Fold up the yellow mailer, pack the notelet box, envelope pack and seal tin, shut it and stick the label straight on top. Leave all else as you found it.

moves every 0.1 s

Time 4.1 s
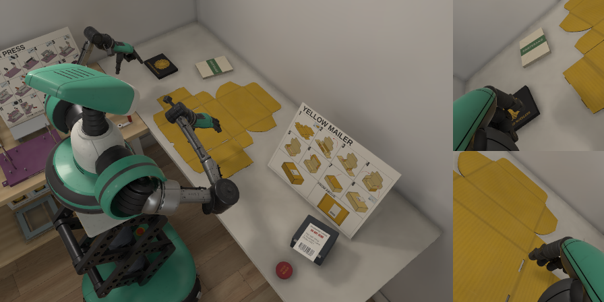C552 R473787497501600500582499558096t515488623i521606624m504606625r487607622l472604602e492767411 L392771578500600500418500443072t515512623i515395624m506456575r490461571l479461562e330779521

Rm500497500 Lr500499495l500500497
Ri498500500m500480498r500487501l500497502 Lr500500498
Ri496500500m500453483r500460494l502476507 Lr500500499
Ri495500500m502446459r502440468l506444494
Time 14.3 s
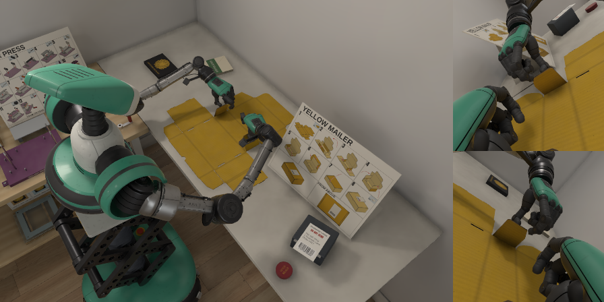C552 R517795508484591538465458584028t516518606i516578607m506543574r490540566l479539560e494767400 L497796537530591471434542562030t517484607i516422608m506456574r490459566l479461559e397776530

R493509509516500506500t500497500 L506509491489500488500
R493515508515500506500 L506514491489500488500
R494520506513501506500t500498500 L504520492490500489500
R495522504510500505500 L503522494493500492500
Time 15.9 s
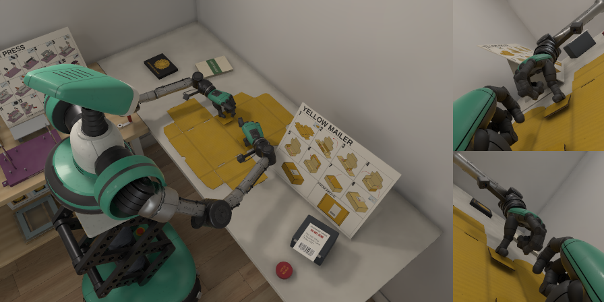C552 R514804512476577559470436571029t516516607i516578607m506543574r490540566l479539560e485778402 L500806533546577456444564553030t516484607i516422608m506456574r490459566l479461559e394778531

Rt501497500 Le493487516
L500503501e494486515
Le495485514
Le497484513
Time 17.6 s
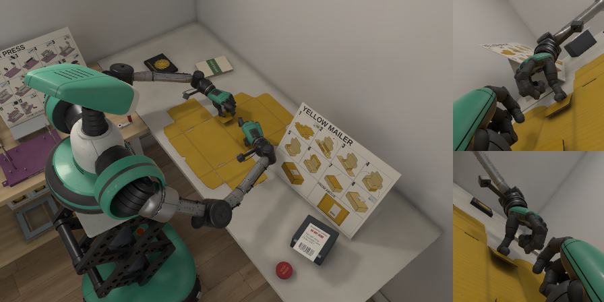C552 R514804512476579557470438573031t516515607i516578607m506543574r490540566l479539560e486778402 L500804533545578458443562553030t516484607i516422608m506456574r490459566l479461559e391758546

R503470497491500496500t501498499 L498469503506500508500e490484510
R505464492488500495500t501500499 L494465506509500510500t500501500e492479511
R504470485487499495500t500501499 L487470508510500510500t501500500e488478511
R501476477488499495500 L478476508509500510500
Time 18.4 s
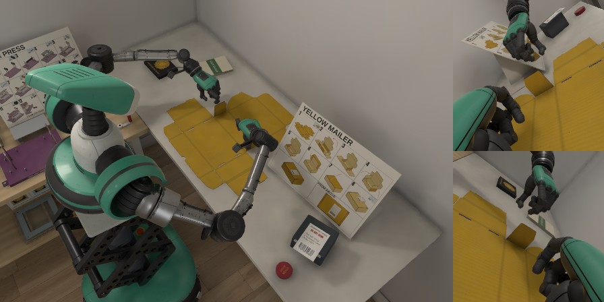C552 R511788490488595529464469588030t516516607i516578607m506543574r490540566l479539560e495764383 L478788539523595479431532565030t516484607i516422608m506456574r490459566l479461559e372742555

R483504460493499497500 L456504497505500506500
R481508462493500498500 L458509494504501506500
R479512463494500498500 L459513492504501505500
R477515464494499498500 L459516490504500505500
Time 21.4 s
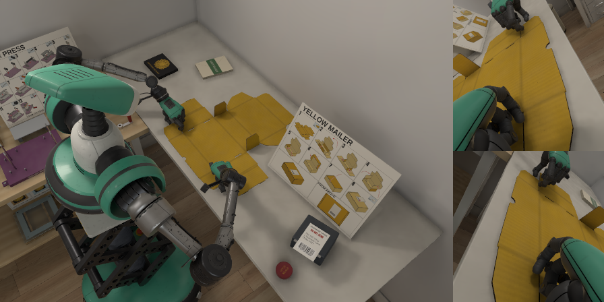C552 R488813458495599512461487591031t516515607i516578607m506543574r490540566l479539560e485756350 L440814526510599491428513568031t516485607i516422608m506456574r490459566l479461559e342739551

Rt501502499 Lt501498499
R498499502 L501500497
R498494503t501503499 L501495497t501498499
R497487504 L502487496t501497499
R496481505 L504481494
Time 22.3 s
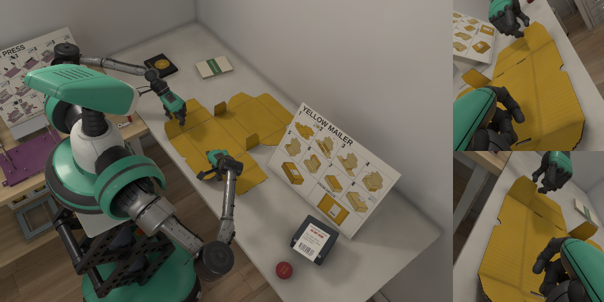C552 R484799463496599513461487591030t516516607i516578607m506543574r490540566l479539560e487755352 L444800521510599492428513568030t515484607i516422608m506456574r490459566l479461559e342737551

R484486522501501502500t500504498 L515486477498500499500
R483491522503501502500 L516491477497500498500
R484495521507500503500 L514495478494500495500
R486498518511500505500t500499500 L512499480491500491500t502502500
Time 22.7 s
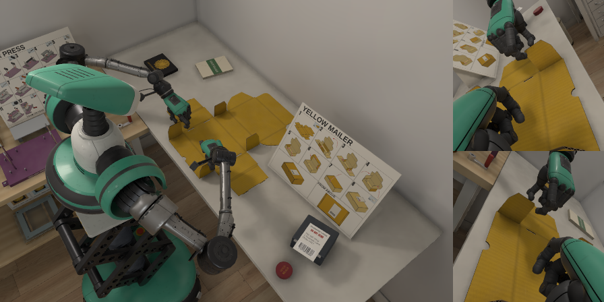C552 R478795472492598519462479590026t516519606i516578607m506543574r490540566l479539560e489760358 L450796512514598486429520567026t517481606i516422608m506456574r490459566l479461559e346738552

R487499514515500507500t500498500 L509499483489500488500
R489501511516500507500t500498501 L507501486489500487500t500502501
R492504509516500507500t500497501 L506504489489500487500t500503501
R493507510516500507500 L506508490488500487500t499503501
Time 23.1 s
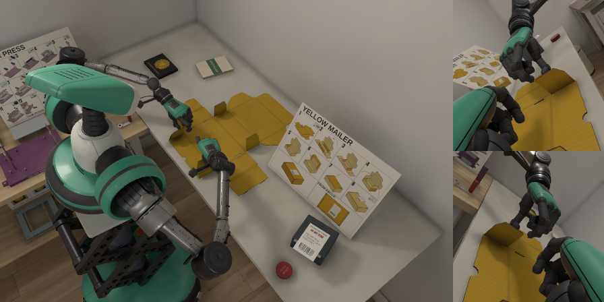C552 R473795477483590541465456582029t516517607i516578607m506543574r490540566l479539560e485764356 L454796506532590470435544562029t517483607i516422608m506456574r490459566l479461559e345742552

R493512509515501506500 L506512491488500488500t499502500
R494517508514501506500t499499500 L505518492489500489500
R495521505512500505500 L504521494492500490500
R497522503509500504500e482519502 L502522496495500493500t499500500
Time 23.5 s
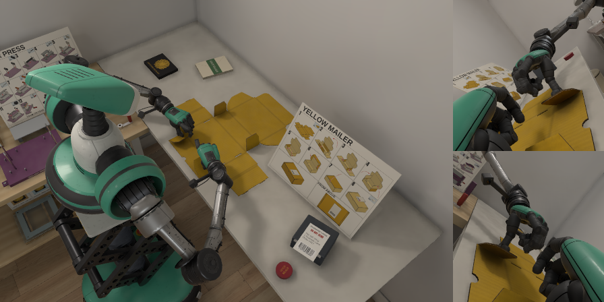C552 R470802481476578557470438572030t515516607i516578607m506543574r490540566l479539560e477773355 L456803502545579457443562554030t516484607i516422608m506456574r490459566l479461559e345750550

R498517502t500499500e488512502 L501517498497500496500
R499508501502500500500e494506501 L500509499
hold
Lt500502500
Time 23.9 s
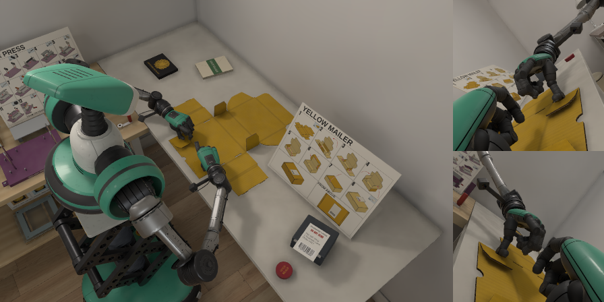C552 R470805481476577559470436571029t515516607i516578607m506543574r490540566l479539560e475776356 L456806502546577456444564553029t515483607i516422608m506456574r490459566l479461559e346753549

hold
R500494500498500500500t501498500 L501494501501500501500t501503500e497501499
R501479499494500498500 L501479502503500504500e495491502
R504466497490500496500 L499467504506500508500
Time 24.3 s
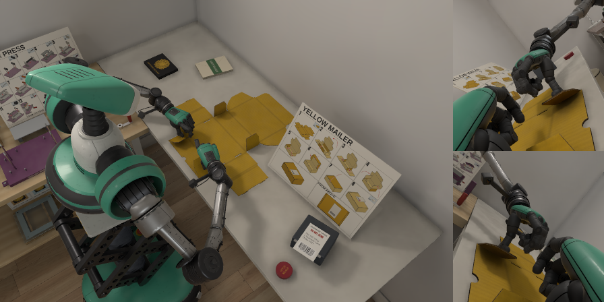C552 R471800481477581554469441575031t516515607i516578607m506543574r490540566l479539560e478772355 L456800503542581459441559555031t516485607i516422608m506456574r490459566l479461559e345752549

R508464492487499494500 L495463509510500510500
R515470487486499494500t500501500 L493469518510501511500t500499500
R525479484487498494500 L493478529509501510500
R534487482489497495500 L494487539508502509500
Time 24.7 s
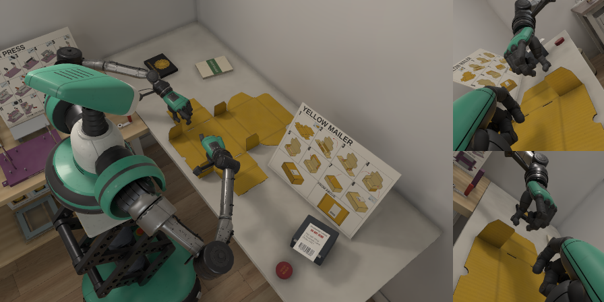C552 R479789474484592537463460584030t516516607i516578607m506543574r490540566l479539560e487760355 L453789513529591472434540564030t516484607i516422608m506456574r490459566l479461559e343741551

R541493480490497496500 L494492545508503508500
R543498479491497496500 L495497547507504507500
R543501480491496496500 L495501547506504507500
R542506481492496496500 L495506546506503507500
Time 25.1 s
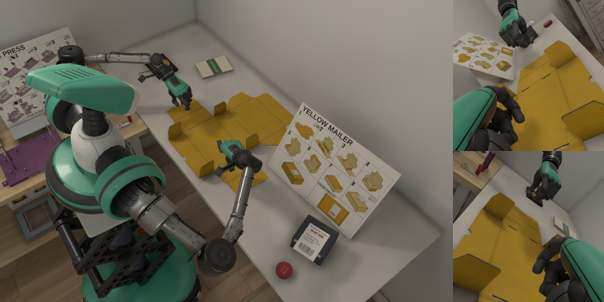C552 R498788465488596524457474586030t516516607i516578607m506543574r490540566l479539560e489756355 L450789533518596480434527571030t516484607i516422608m506456574r490459566l479461559e345740552

R541511482493497496500 L496511545506503506500
R540516482494497496500e505499507 L497516544506503505500e516503503
R539521483494497497500e505501509 L497520542505503504500
R534523486495498498500 L497523536504502503500
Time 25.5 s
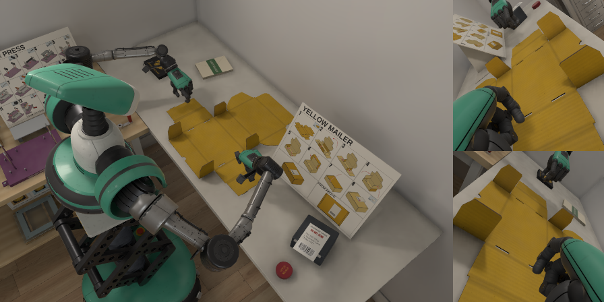C552 R515796457492599515452483586030t516516607i516578607m506543574r490540566l479539560e491756358 L449797552511599487436517575030t516484607i516422608m506456574r490459566l479461559e352742553

R525526489496498498500 L497526527503502503500
R515528492 L498527518
R507530494 L498530509
R503524496 L498524504501500500500
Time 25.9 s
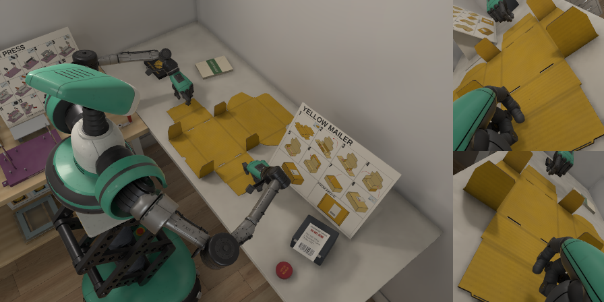C552 R521808453492599512451486586030t516516607i516578607m506543574r490540566l479539560e491759361 L448809559509599488437514576030t516484607i516422608m506456574r490459566l479461559e357746553

R500511499 L499511501
hold
hold
hold
hold
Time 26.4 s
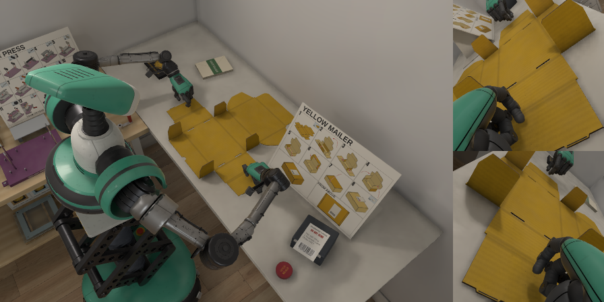C552 R521810453493599512451486586030t516516607i516578607m506543574r490540566l479539560e490760361 L448810559509599489437514576030t516484607i516422608m506456574r490459566l479461559e357747553

R500500500 L500500500
R500503500 L500503499
R500506500 L499506498
R499507500 L499507498
R499507500 L500507498
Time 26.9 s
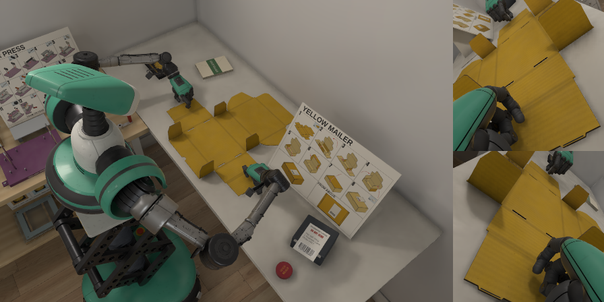C552 R521812453493599512451486586030t516516607i516578607m506543574r490540566l479539560e490761362 L448812559509599489437514576030t516484607i516422608m506456574r490459566l479461559e357748553

R498505502 L501505496500499500500
R497503504 L503503495
R496503505 L503502495
R496502505 L504502495
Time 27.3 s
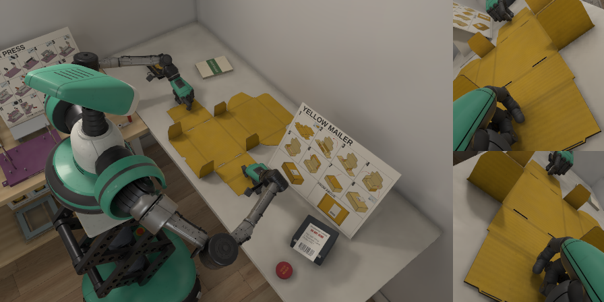C552 R520812454493599512451486586030t516516607i516578607m506543574r490540566l479539560e490762362 L448814557509599489436514576030t516484607i516422608m506456574r490459566l479461559e357749553

R496502506 L504502495
R496502505 L504502495
R496502504
hold
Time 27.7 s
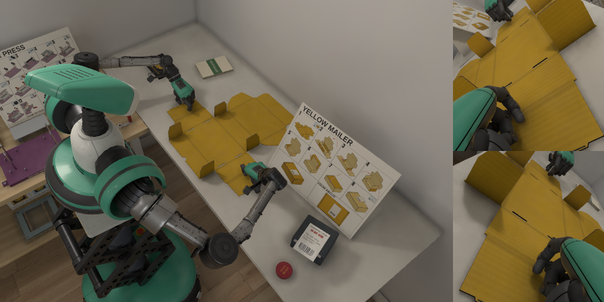C552 R519812456494599512451487586031t516514607i516578607m506543574r490540566l479539560e490762363 L449814556509599490436513576031t516486607i516422608m506456574r490459566l479461559e357749553

Rt500502499 Lt501498499
hold
R497502503t500503499 L502501497
R497498503 L502498496t500497499
R497493503 L502493496
R496487505t500504498 L503486495
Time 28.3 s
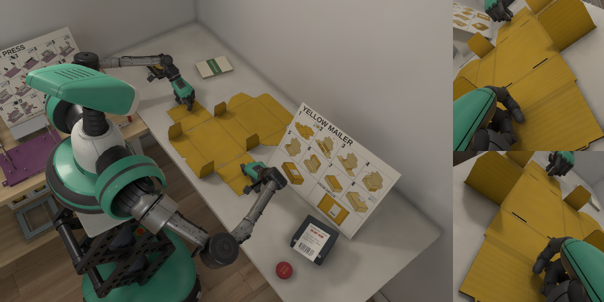C552 R519811456493599512451487586032t516514608i516578607m506543574r490540566l479539560e490762363 L449813556508599490436513576031t516486608i516422608m506456574r490459566l479461559e357748553

R495483506 L504482494
R493480509 L506480491t500496498
R491479512t500505497 L508479488t500495497
R489480515 L511480485
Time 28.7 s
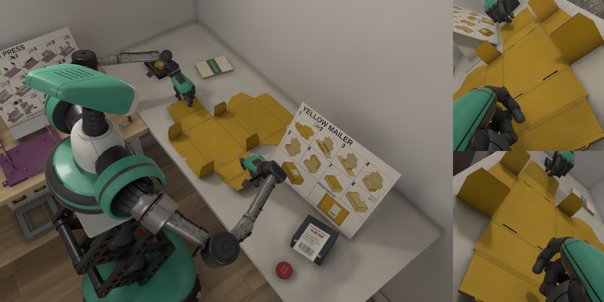C552 R518803458494599512451487586032t516514608i516578607m506543574r490540566l479539560e491760363 L451804554509599490436513576032t516486608i516422608m506456574r490459566l479461559e356746553

R488483516t500506497 L512483483t500494497
R491489512 L509488487
R497494505 L503494495
R506497493t500500499 L495496508
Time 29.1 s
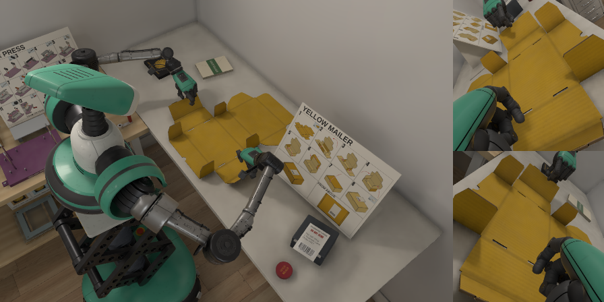C552 R515797461493599512451486586026t516520605i516578607m506543574r490540566l479539560e492759364 L453798550508599490436513576026t516480605i516422608m506456574r490459566l479461559e357745554

R513498481t500497501 L488495517t500502501
R517498474t500496501 L487494517t500504502
R519496472t500497501 L490493512
R521495470501499501500t500498501e498489488 L498489502502501501500
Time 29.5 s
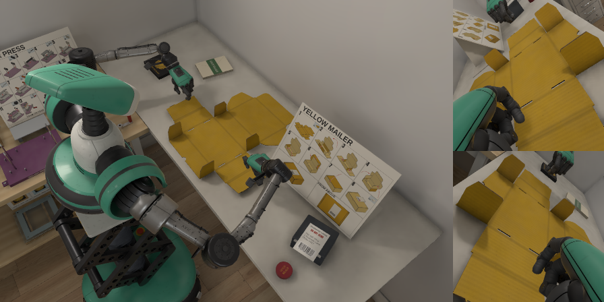C552 R522796452493599512451486586029t516517606i516578607m506543574r490540566l479539560e491756360 L449796556509599489436514576029t516483607i516422608m506456574r490459566l479461559e354744553

R524493467503498502500 L507485491503502502500t500501500
R526491464504497502500 L513483482503503503500e510493503
R524491466503497502500 L514483479503502503500
R515494479502499502500 L509489486502501502500
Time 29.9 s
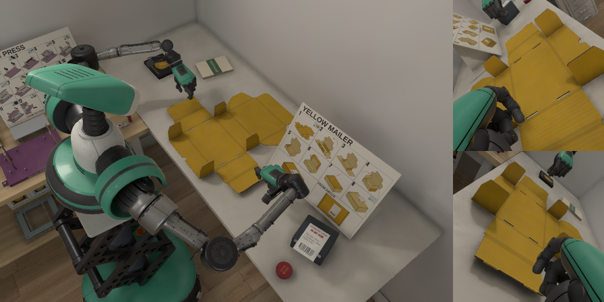C552 R532793437490598517448480583030t516516607i516578607m506543574r490540566l479539560e491753356 L453789550505600494438508578030t516484607i516422608m506456574r490459566l479461559e358741554

R504498493
hold
R499499501 L499500501500500500500
L500500500
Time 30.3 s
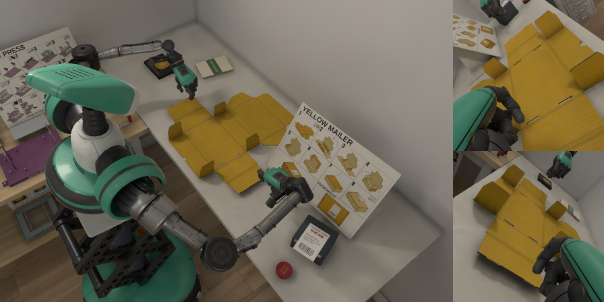C552 R533792435489598518449479583030t516516607i516578607m506543574r490540566l479539560e490753356 L453789549504600494439507579030t516484607i516422608m506456574r490459566l479461559e358741555

hold
Lt504498501i500497501m500500501
Lt527485504i500482506m499501515r500501504l500500501
Lt546465497i502457503m497471545r498491534l500501513
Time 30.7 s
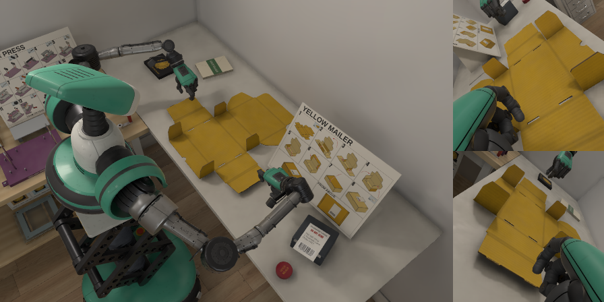C552 R533792435489598518449479583030t516516607i516578607m506543574r490540566l479539560e491753356 L454789549504600494439507579030t519483608i516419609m506457576r490460566l479461559e358741555

Lt546446482i508447491m497418543r494449553l492479540
Lt523438469i509462487m499400511r493406530l483436536
Lt495447470i508481488m501429484r495414498l481424512
Lt484468481i504492492l486444486
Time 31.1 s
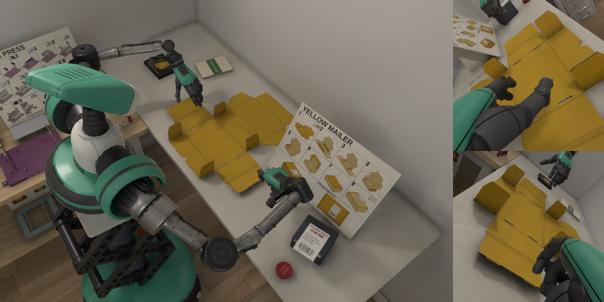C552 R533792435489598518449479583030t516516607i516578607m506543574r490540566l479539560e491753356 L454789549504600494439507579036t571411582i525361601m504359613r483374613l462403602e358741555

Lt489487491m501490491r500488491l498479487
Lt492495497m500493493r500491491l501492493
Rt504502501i499503502m500500501 Lt496497499l501495495
Rt526515504i500518507m499499515r500499505l500500501
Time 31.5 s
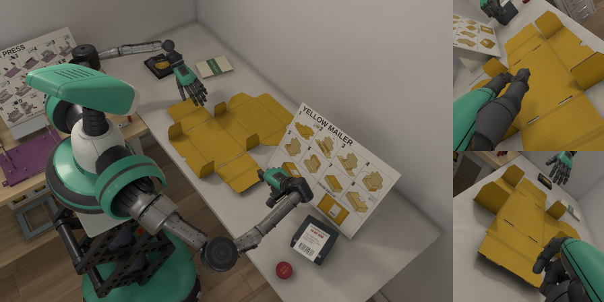C552 R533792435489598518449479583030t517516607i516579608m506543574r490540566l479539560e491753356 L454789549504600494439507579029t557396573i527357597m504347603r483356599l460379587e358741555

Rt546535497i502538506m497528545r499507532l500500514 Lt499500501r500499499
Rt547553482i508552492m497581543r494547553l492522540
Rt524561469i508542484m499600512r494592532l483565536
Rt497553468i508519489m501572484r494589499l481576510
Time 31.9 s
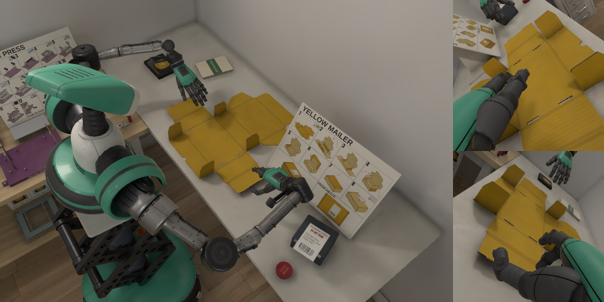C552 R533792435489598518449479583042t573570593i522635605m503619624r486589622l471565603e491753356 L454789549504600494439507579029t555396574i527357596m504347602r483355597l460377585e358741555

Rt486533480i505508492m501529483l489557484
Rt487514492m501510491
Rt491505499m500506495r499508492l500508492
R502508493499499499500t495502501m500505496r499506493 L504505492503501502500
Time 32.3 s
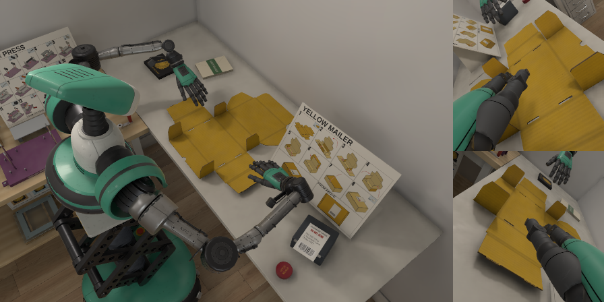C552 R533792435489598518449479583028t560603574i527642598m504649606r483639603l460621587e491753356 L454789549504600494439507579029t556396574i527357596m504347602r483355597l460377585e358741555

R504524481t497501501m500503497 L513515478507502505500
R506536474499499499500 L519522468510503507500
R507539473498499499500 L520524466510503508500
R505537479 L517525471508503506500
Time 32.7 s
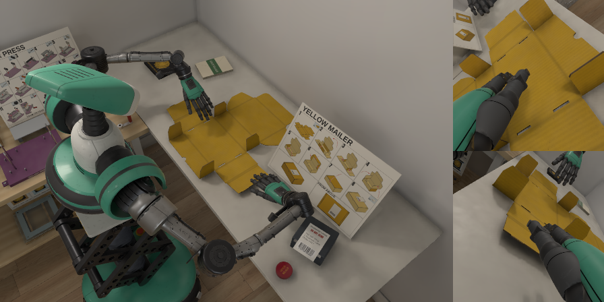C552 R535805426490598516447481583029t556604575i527643597m504653602r482645597l460623585e489754354 L460797538494600507442491581029t556396574i527357596m504347602r483355598l460377585e368744555

R502535487 L513528478506502504500
R499530496 L509529485504501502500
R496524503e500506505 L506527490502500501500
R493516508501499500500 L503523495
